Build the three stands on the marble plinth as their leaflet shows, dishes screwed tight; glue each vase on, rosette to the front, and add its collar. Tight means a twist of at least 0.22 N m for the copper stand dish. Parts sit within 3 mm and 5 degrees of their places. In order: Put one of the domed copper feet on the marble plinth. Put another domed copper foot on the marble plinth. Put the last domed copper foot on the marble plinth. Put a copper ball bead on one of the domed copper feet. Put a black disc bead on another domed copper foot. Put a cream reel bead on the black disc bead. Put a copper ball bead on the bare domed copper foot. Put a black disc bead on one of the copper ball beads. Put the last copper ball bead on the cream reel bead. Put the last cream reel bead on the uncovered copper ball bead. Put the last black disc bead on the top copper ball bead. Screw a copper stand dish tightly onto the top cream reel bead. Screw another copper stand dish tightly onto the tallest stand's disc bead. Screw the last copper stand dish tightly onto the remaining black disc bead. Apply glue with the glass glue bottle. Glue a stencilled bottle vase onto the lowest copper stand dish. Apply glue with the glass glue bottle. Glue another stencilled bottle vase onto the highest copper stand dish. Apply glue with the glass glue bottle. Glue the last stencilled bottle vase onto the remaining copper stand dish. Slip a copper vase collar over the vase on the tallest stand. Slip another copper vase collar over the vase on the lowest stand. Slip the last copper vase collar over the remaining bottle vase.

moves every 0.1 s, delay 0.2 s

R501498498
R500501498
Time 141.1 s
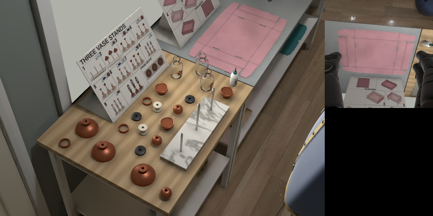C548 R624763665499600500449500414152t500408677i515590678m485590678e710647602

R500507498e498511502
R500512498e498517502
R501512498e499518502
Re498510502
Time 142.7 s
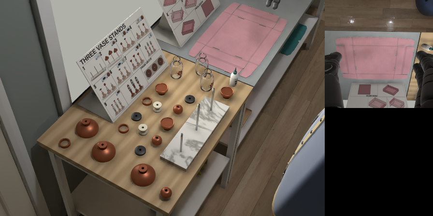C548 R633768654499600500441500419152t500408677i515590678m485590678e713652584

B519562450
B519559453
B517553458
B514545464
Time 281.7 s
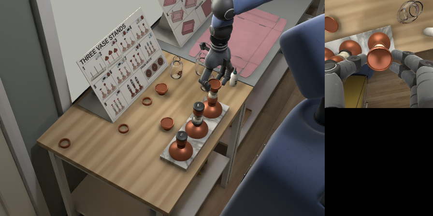C548 R554803557500600500587500550048t500464676i515535678m485534678e651676577

R500498500501550499500e504506502
R500499500500550499500
R500499500500550500500e503505500
R501498500501550500500
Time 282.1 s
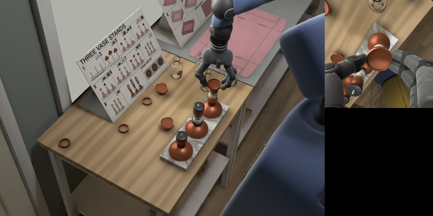C548 R554803558500600499598500480047t500464676i515534678m485534678e652678578

R501498500501550499500e501500500
R501499500500549499500e501499500
R501499499500549499500
R502498499501549499500e504504501
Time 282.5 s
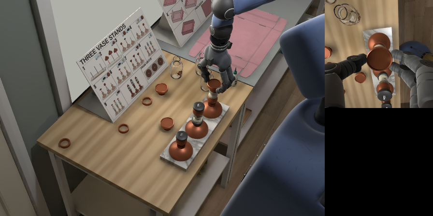C548 R554803558500600500560500420047t500464676i515535678m485534678e652678578

R502499499501549499500
R502499499500550500500e505505500
R502498498500550500500
R502498498500550499500
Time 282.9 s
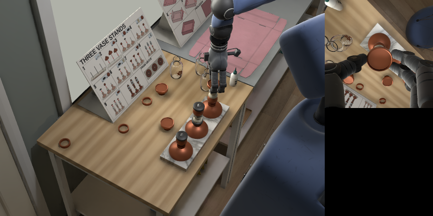C548 R554803558500600500493500400047t500464676i515535678m485534678e653680578

R502499498500550499500e503506501
R501499498500550500500
R501498497501550500500e502504500
R501499497500550499500
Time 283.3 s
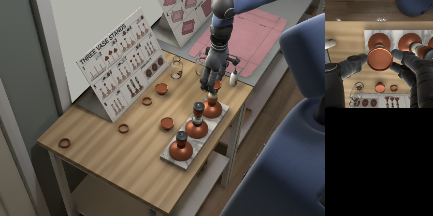C548 R554803558500600500428499430047t500465676i515535678m485535678e654682578

R501499497500549499500
R500498497500550500500e503504500
R500499497501550500500
R500499497500550499500
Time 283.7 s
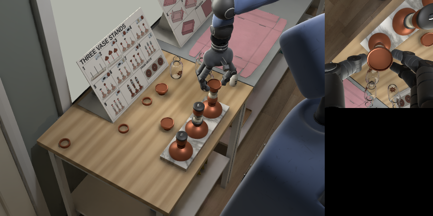C548 R555803558500600500400500495047t500465676i515535678m485535678e654683578

R500498498500550499500e502506501
R499499498500550500500
R499499498501549500500e503506501
R500498498500535500500
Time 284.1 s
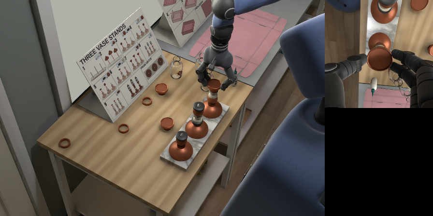C548 R555803558500600500417500556047t500465676i515535678m485535678e654685579

R499499498500516500500
hold
hold
R500498499500501500500t500509498i500494499
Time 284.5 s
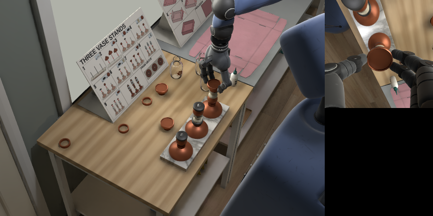C548 R554803557500600500446500584047t500465676i515535678m485534678e655686579

R500498499500502500500t500504499i500497499m500497499
Rt500499500i500501500m500501500
R500499498500495500500t500498500i500502500m500502500
R500499498500478500500t500497500i500503500m500503500e500498499
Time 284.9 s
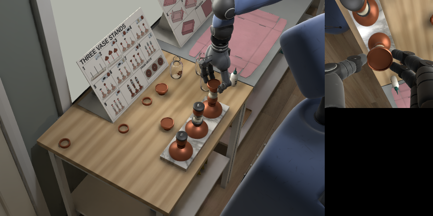C548 R554803557500600500448500585049t500464677i515535678m485535678e655686579

R500498499500461500500t500497500i500503500m500503500
R500498499500452500500e500496499
R501499499500450500500t500498500m500502500
R500499499500450500500
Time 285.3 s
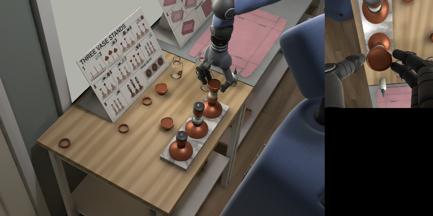C548 R554803558500600500414500552055t500460677i515539678m485538678e655685579

R500498499500450500500e500497499
R500498499500450500500
R500498499500450500500e501496499
R500499499500450500500
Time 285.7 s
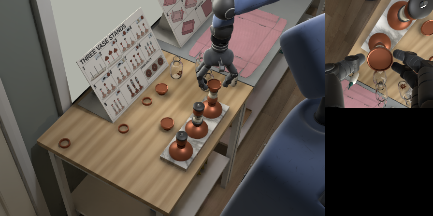C548 R555803558500600500402500481057t500459676i515539678m485539678e654683578

R499498499500450500500e499496499
R499499499500450500500
R499499499500450500500
R500499499500450500500e502498500
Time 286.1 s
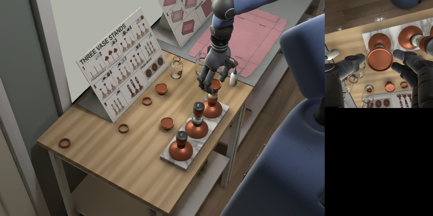C548 R554803558500600500439500421057t500459676i515539678m485539678e653681578

R500498499500451500500
R499498498500450500500e499494499
R499499498499450500500
R499498498500450500500
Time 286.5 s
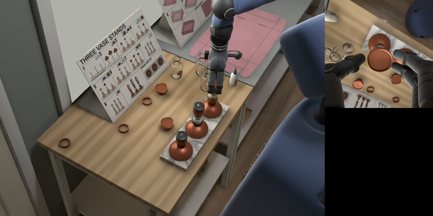C548 R554804558500600500507500400057t500459676i515539678m485539678e652679578

R500498498500450500500e500496499
R500498498500450500500
R499498498500450501500
R499499498499451501500e502498499
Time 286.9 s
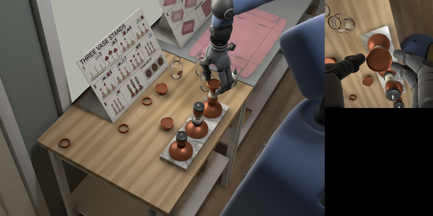C548 R554803558500600500572500430057t500459676i515539678m485539678e651677577

R500499498500450500500
R499498499500450500500e498495499
R500499498500450500500
R500499498500451500500e501496499
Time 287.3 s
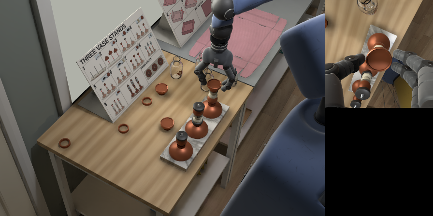C548 R554803558500600500600500496057t500459676i515539678m485539678e651675577

R500498498500450500500
R500498498499450500500e501496499
R501499498499450500500
R500499498500450500500e500495499
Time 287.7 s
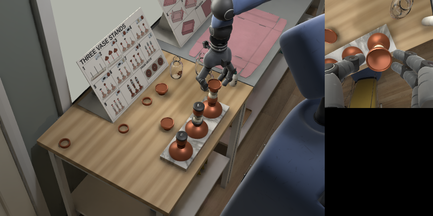C548 R554803558500600500578500563057t500459676i515539678m485539678e650673576

R500498498500450501500
R500498498500450501500e501495498
R501499498499452500500
R500498498500467500500
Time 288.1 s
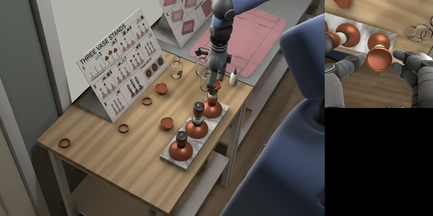C548 R554804558500600500516500599057t500459676i515539678m485539678e650670576

R500498498500486500500
hold
hold
R500499499500499500500t500502500i500498500m500498500
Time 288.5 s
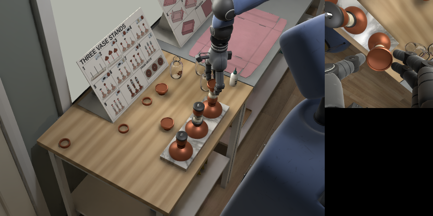C548 R554803557500600500486500599057t500459676i515539678m485539678e649669576

R500499499500498500500t500505500i500495500m500495500e504510502
Re506514503
R500499498500505500500t500505500i500495500m500495500e506515503
R500498499501522500500t500499500i500501500m500496500
R500499499501539500500t500502500i500499500m500499500
